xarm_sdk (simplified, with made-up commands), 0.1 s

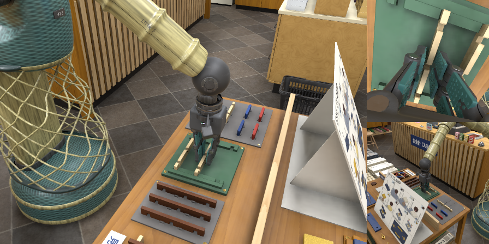R 902 -333 28, 1 1 -100, -100 2 -1, 18. Camera 1062 -937 575, -28 76 -58, 93 36 2
arm.set_servo_cartesian([902.1, -333.3, 27.5, -179.6, 0.5, -91.4])
arm.set_gripper_position(134)

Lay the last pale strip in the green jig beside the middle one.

arm.set_servo_cartesian([902.4, -333.8, 32.0, -179.6, 0.4, -91.4])
